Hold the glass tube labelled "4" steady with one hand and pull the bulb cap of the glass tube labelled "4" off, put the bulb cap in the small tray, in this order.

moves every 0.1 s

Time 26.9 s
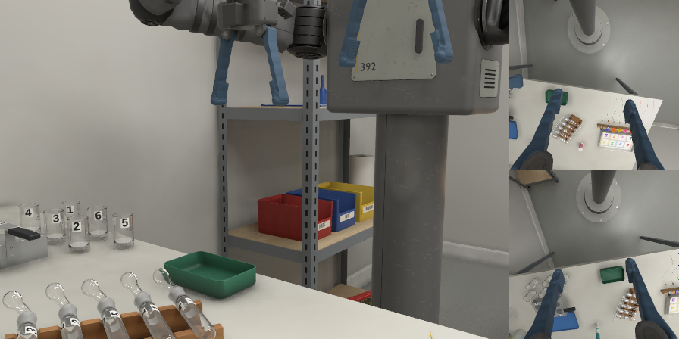C508 R497503466500600500577500436124e445448530 L548489425500600500577500437124e621437387

R500500500500500500489 L500500500500500500487
R498502496500505499500 L495503496501496500500
R495504491500512498479 L488508490503490501474
R491508482500519497500 L476516481504485502500
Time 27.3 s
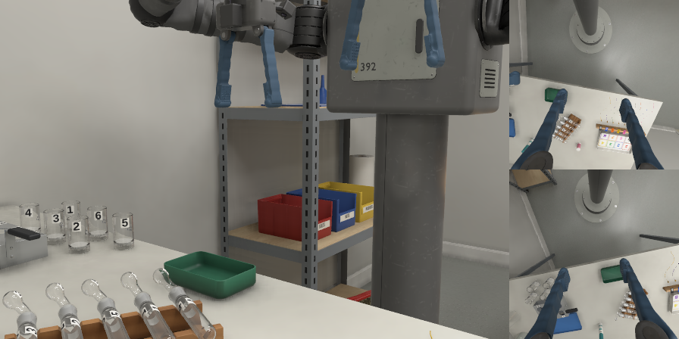C508 R497504464501600500572499431103e445449530 L546490423499600502581501441098e620438387

R487511474500522496489 L466523473505482502477
R485514468500524496500 L458529466505481503500
R482516464500525496489 L453533462505480503488
R481518462500525497500 L451535460505480503500
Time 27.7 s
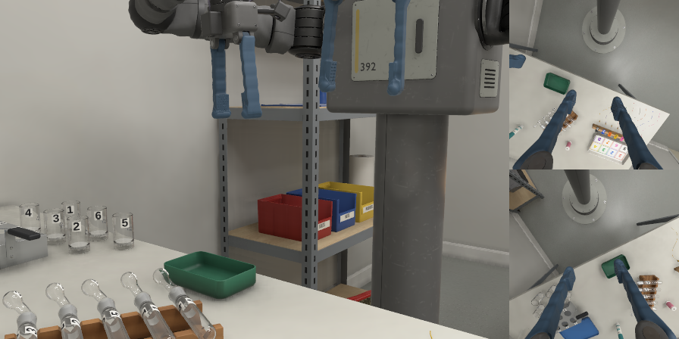C508 R492508455506600500552497415081e445453526 L533499413496600507591506459073e616445385

R480518461500525497490 L450537459505480503487
R480518461500525497500 L450537458505480503500
R480517461500525496489 L450538458504480503487
R480518461500525496500e507520482 L450539459504479503500
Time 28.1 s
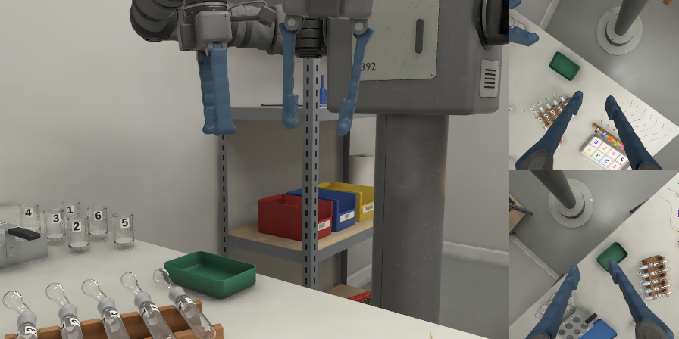C508 R486513442510600499528496404060e447458520 L518510400493599512597510480047e607452386

R480517461499524497490e508520481 L450540460504479503487
R480518461499524497500 L451541460504479503500
R480517460499524497489 L451542460504480504488
R480518461499525497500 L452544461504480504500
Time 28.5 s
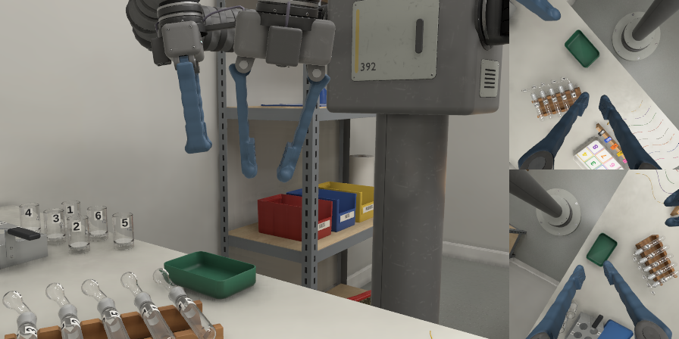C508 R480518432512599496505496400038e450463514 L504521390488598515599512500022e595461388

R480517461499525497490 L454546462504480504500
R480518461499525497500 L458546466504480503500
R480517460500525497500 L465545471504479503500
R481517462500525496500 L473541479504479503500
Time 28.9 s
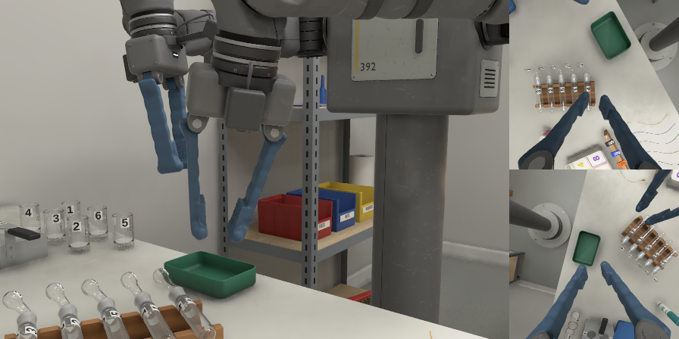C508 R473524418515599493475497403028e454467507 L490537378482597517596514524022e582470394

R483515466499525496500 L482535486504479504500
R486512472499525497500 L489524492503483503500
R489509478499525497500 L494514496
R493506485500520498500
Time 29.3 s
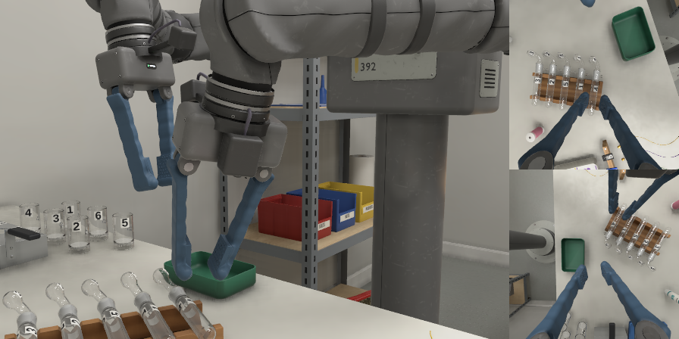C508 R469528410517598489452498412028e458471500 L487545375477596517590515540022e578476397

R496503491
hold
R499501499499502500500
hold
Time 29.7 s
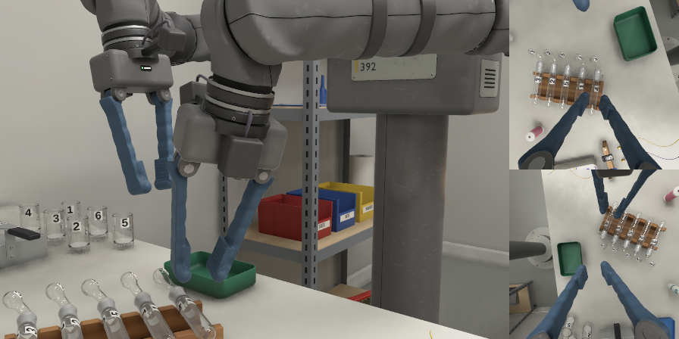C508 R468529408517598487443499418028e459471499 L486545375476596517590515541022e579476396

hold
R500500500 L500502500
L500511499
L499522498
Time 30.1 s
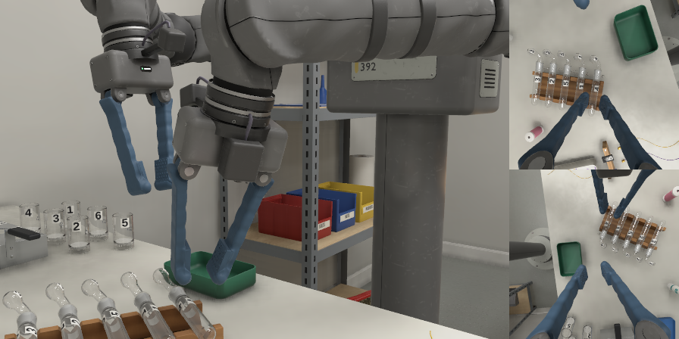C508 R468529408517598487443498418028e459472500 L486546375476596517590515541022e579477397

L497529498
L497530498
L496526499
L497521499
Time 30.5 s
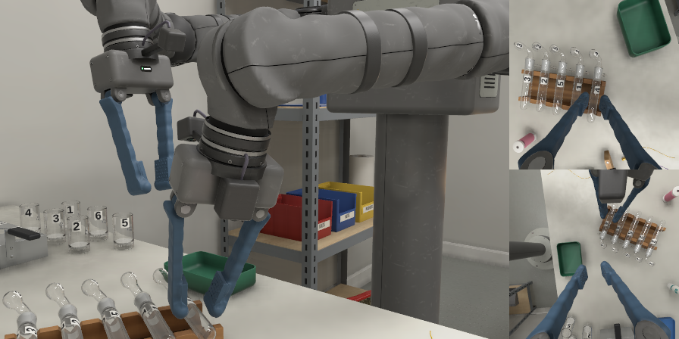C508 R468529408516598487443498418028e459472500 L485555374476596517590515541022e576481399

L498516499
L498511499
L499507499
hold
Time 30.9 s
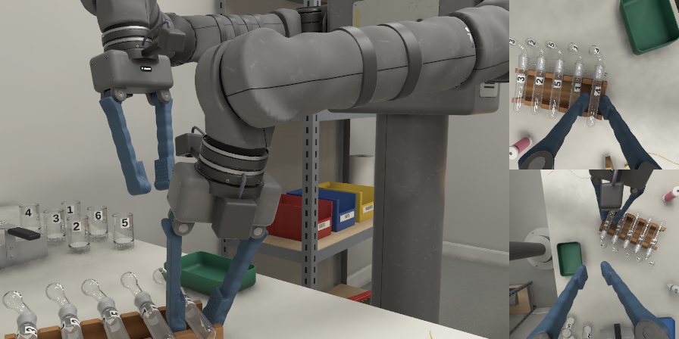C508 R468529408516598487443498418028e459472500 L485559374476596517590515541022e574483401

L500502500
L500501501500500500478
hold
L500500500
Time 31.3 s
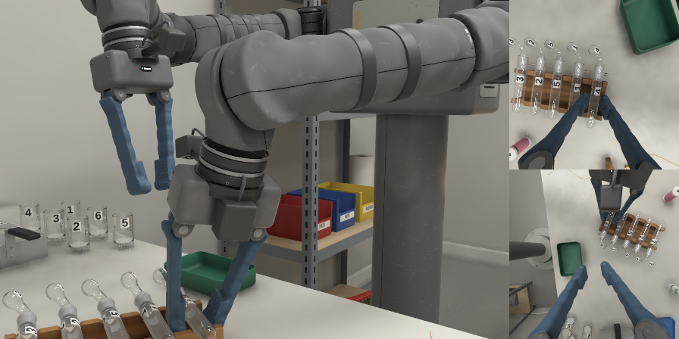C508 R468529408517598487443498418028e459472500 L485559374476596517590515541022e574483401

hold
hold
hold
hold
hold
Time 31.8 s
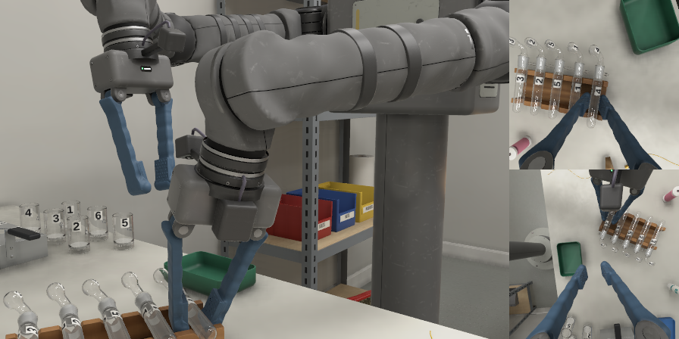C508 R468529408517598487443498418028e459472500 L485559374476596517590515541016e574483401

R501500498500503499500 L500492500
R502500495500506499500 L499485500500500501500
R503501493500510499500 L499478499498500506500e524499485
R504501491500512498500 L499475499495500511500e540505478
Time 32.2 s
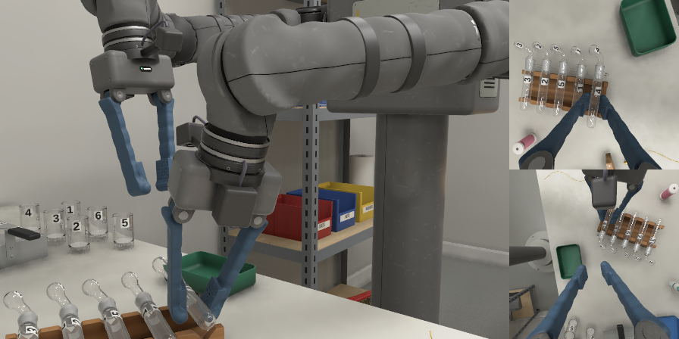C508 R469529406517598486438499422028e460472499 L485555374473595516589518541016e575482400

R505502490500514498500 L498474498493500517500e554511475
R506501489500515497500 L498475499491500521500
R506502488500516498500 L497478499491500523500
R506502487500517497500e508509492 L497482499490500524500
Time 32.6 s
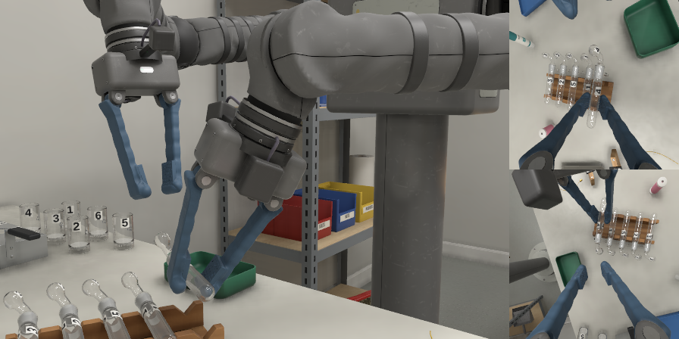C508 R470529403517597483426501433028e461474497 L484548374454589507583540538016e592486392

R506503487500518497500 L497486499490500524500
R507502486500519497500 L498490500490500524500
R507502486500520497500 L498493500491500522500
R507502486500519497500 L499496500492500518500
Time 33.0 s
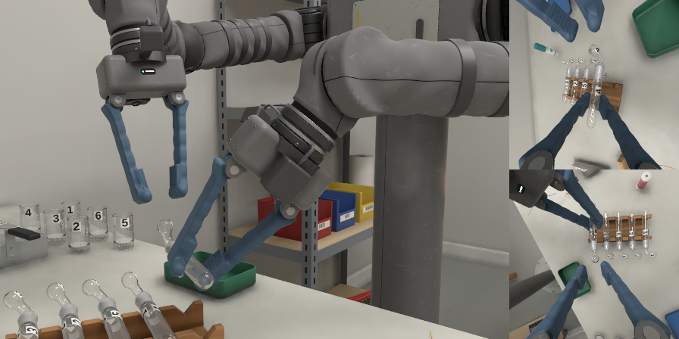C508 R473530399516597480414504449028e464476495 L483545373434575498571563532016e607493391

R505502490500514498500 L499497500495500512500
R503501494500508499500
hold
hold
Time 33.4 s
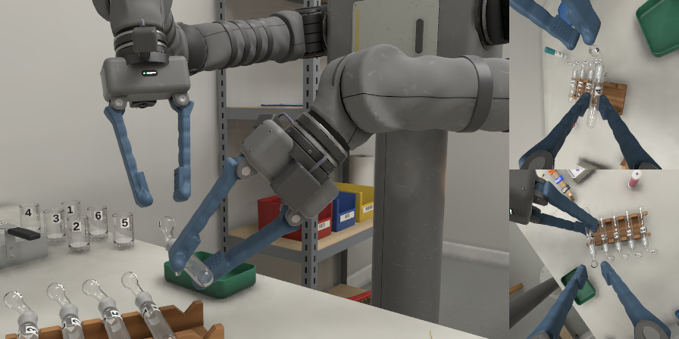C508 R474530397515596478409505458028e465477494 L483544373428570495566569530016e612497391

hold
hold
R501507498501500500500
R503514497502501499500
R504521495
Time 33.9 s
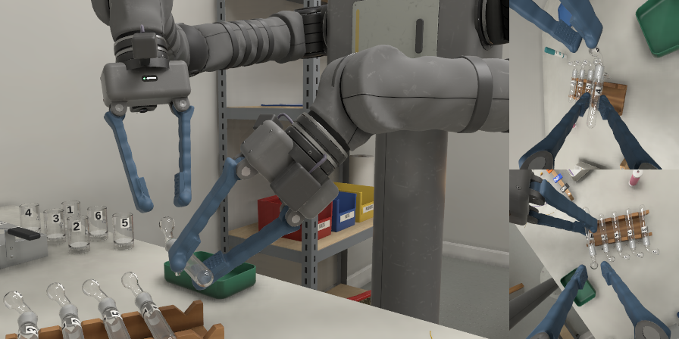C508 R474533396516597480409506458028e466478493 L483544373429570495566569530016e612497391

R505524495
R504523495 L500500500
R503521496
R503516496
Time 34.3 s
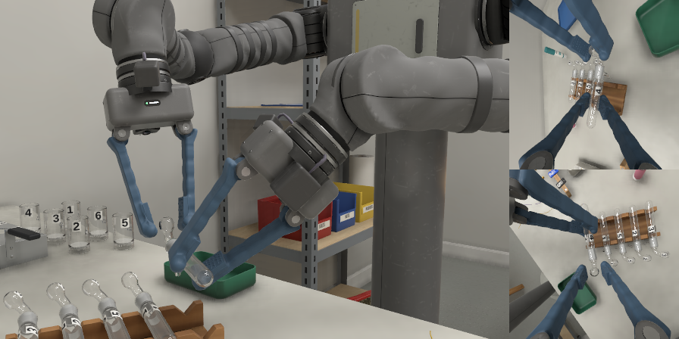C508 R475540395516597480409507459028e468481491 L483544373429570495566569530016e612497391

R502512497
hold
hold
hold
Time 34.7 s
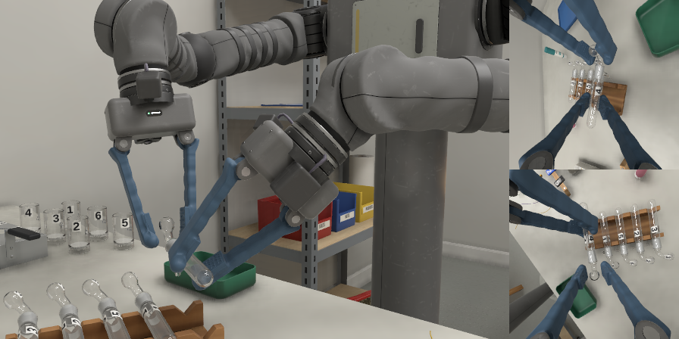C508 R476542394516597480409507459028e470482490 L483544373429570495566569530016e612497391

R500500500500500500472
hold
hold
hold
hold
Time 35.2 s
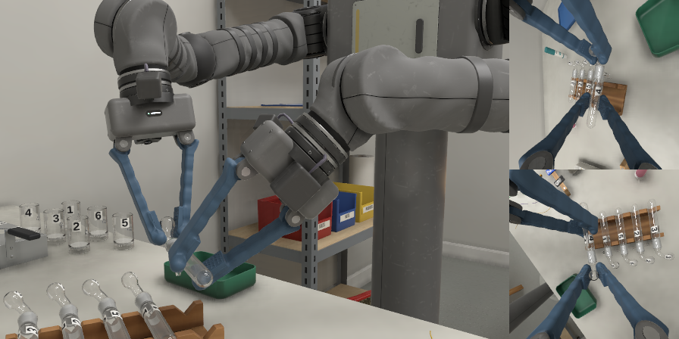C508 R476542394516597480409507459009e470482490 L483544373428570495566569530016e612497391

hold
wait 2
R499500503
R498500505
R497500508
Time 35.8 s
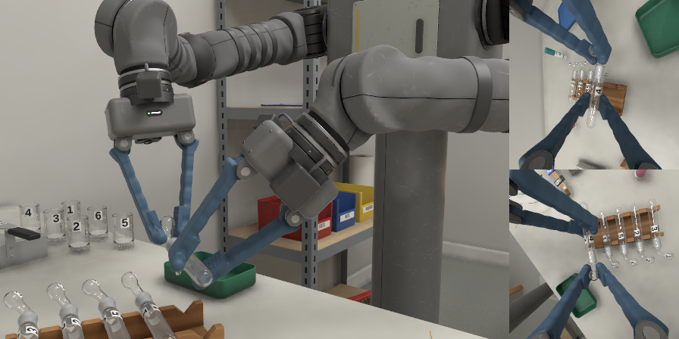C508 R475542394516597480409506459009e469482491 L483544374428570496566569530016e612497391

R496500510
R494500512
R493500514
R492500516
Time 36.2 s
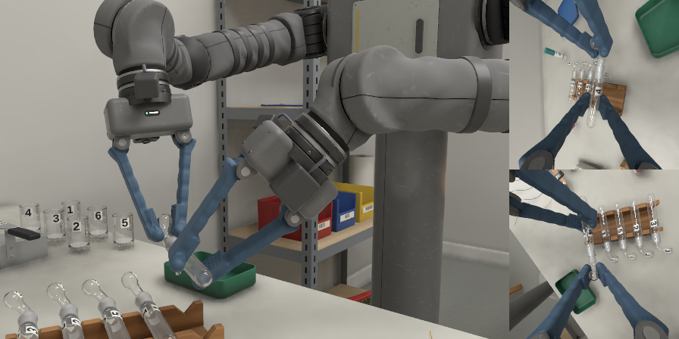C508 R474542397516597480409506459009e466483494 L483544374428570496566569530016e612497391

R493500516
R493500516
R494500514
R495500510
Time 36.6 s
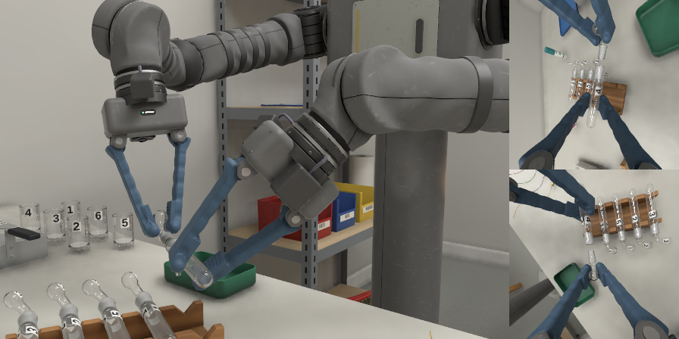C508 R472542403516597480409506459008e463484499 L483544373428570495566569530016e612497391

hold
hold
R500500501
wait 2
R504501510499501501500e495508511 L500501500502500495500
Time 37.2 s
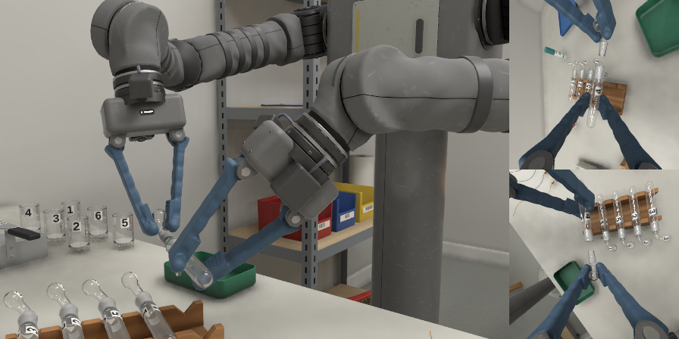C508 R471542404516597480409507459008e462484500 L483544373429570495566569530016e612497391

R509503520499501502500 L501502500505500490500
R516507531498502502500 L501503501507500484500
R521511538499502502500 L502504501509500481500
R526519540499503502500 L503507501509500479500
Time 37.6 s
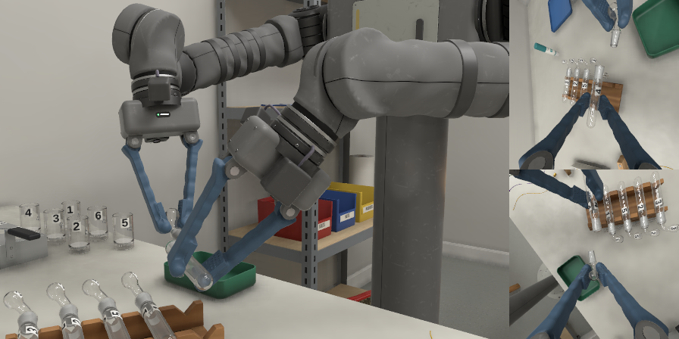C508 R475543411513597478408504461008e457488508 L483545373438578500574558534016e605493391

R526526538499503502500 L503509501510500478500
R522535531499503502500 L503513501510500477500
R516539521499502502500 L503516501510500478500
R509538513e505525513 L502519501509500478500
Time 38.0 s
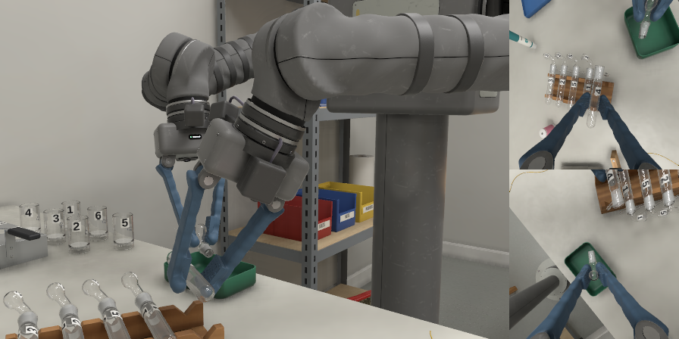C508 R482553421510597476407501463008e455496518 L484549374458590510585535539016e591485393

R505533506 L502521501509500480500
R502524503 L502522502506500485500
R501516501 L501521501
R500509500 L501518500
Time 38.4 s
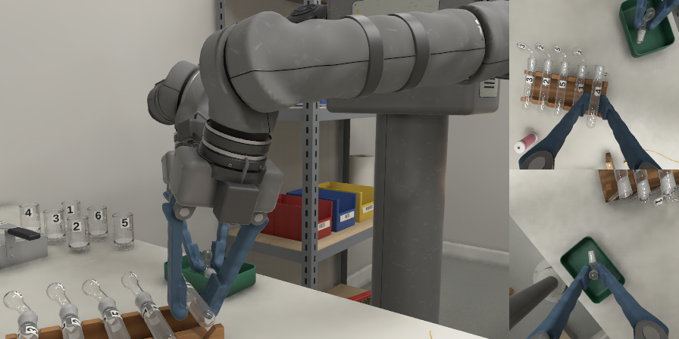C508 R483562423509597476407500464008e457501520 L485556374475595517590516541016e575482400

L500513500
hold
hold
hold
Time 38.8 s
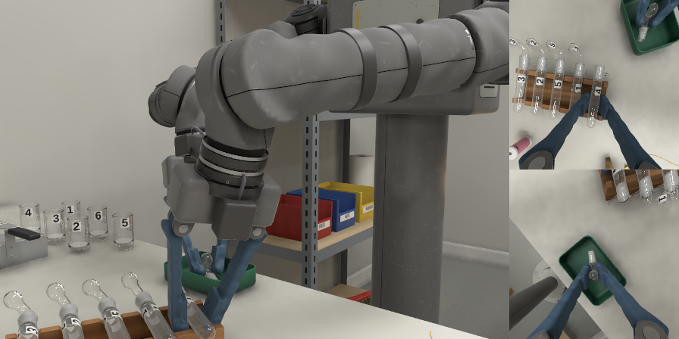C508 R483563423509597476407500464008e457502520 L485559374475595517590516541016e574483401

hold
R500500500500500500515 L500501500500500500510
L500500500500500500506
hold
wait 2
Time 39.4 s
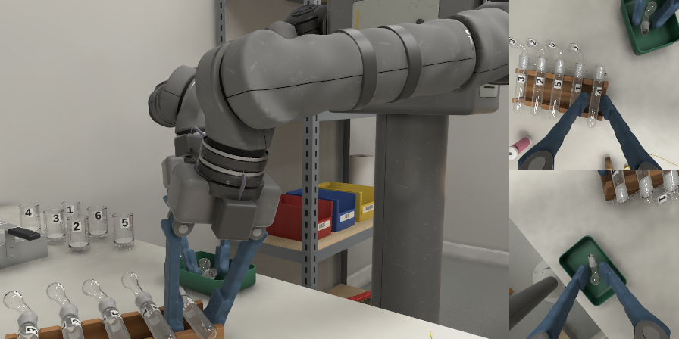C508 R483563423509597476407500464024e457502520 L485559374476595517590516541022e574484401

L500500500
R500498500 L501498499
R500494501 L502495499
R500487502 L504488497
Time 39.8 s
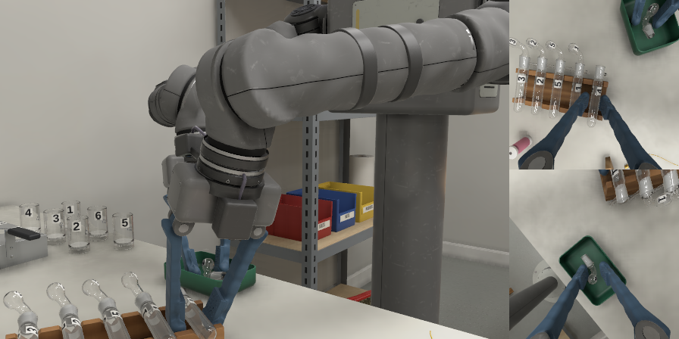C508 R483562423509597476407500464024e457502520 L485559374475595517590516541022e574483401

R499479503 L505481496
R499469504 L508470495
R498458505 L510459493
R497450506 L513451491
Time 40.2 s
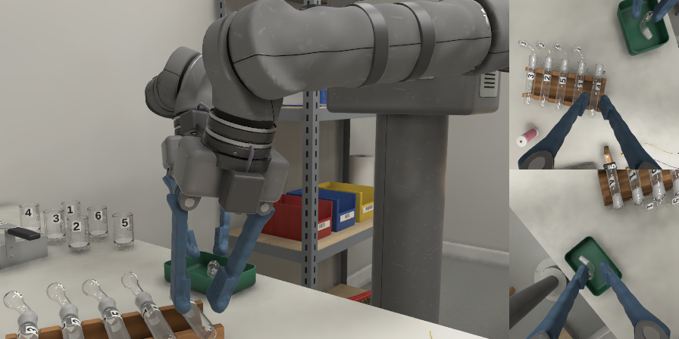C508 R483556424509597476407500464024e455497520 L486553373475595517590516541022e578479398

R497445507 L514448491
R498453506 L512455492
R499469504 L508470495
hold
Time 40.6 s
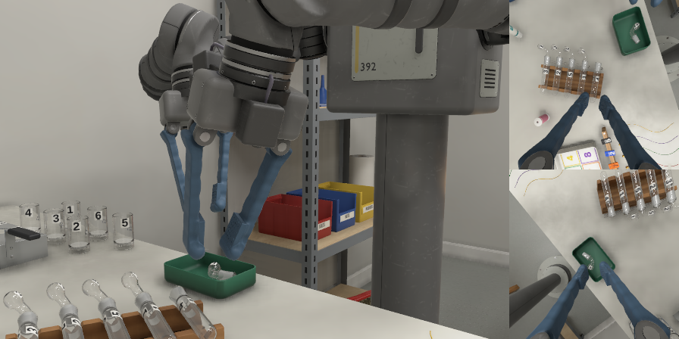C508 R482539426509597476407500464024e451489520 L491536370475595516590516541022e583472394

hold
hold
hold
hold
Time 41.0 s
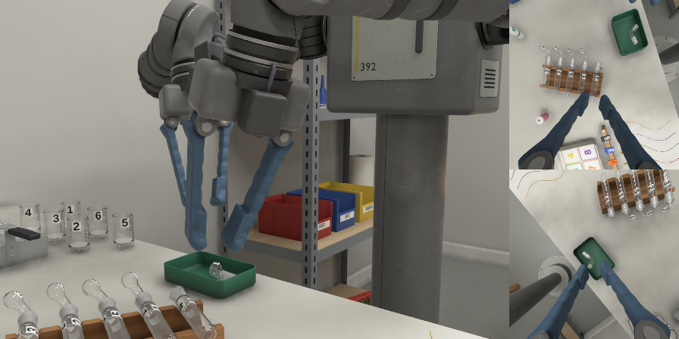C508 R482538426509597476407500464024e451488520 L491535370475595517590516541022e583471393

hold
hold
hold
hold
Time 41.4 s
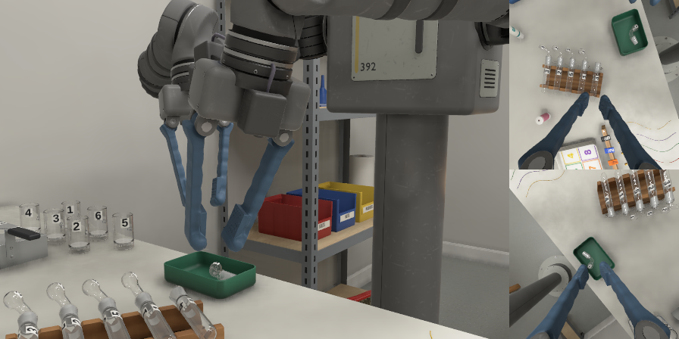C508 R482538426509597476407500464024e451488520 L491535370475595517590516541022e583471393

hold
hold
hold
hold
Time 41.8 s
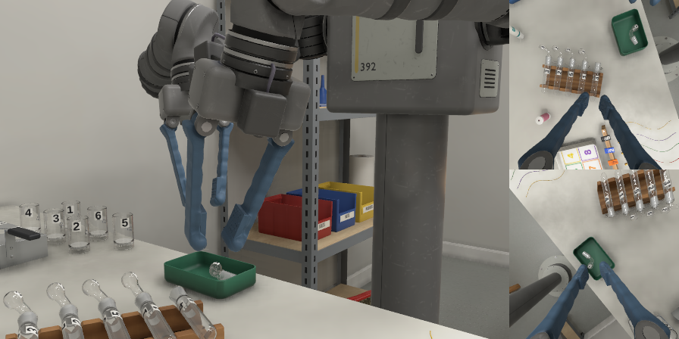C508 R482538426509597476407500464024e451488520 L491535370475595517590516541022e583471393

done
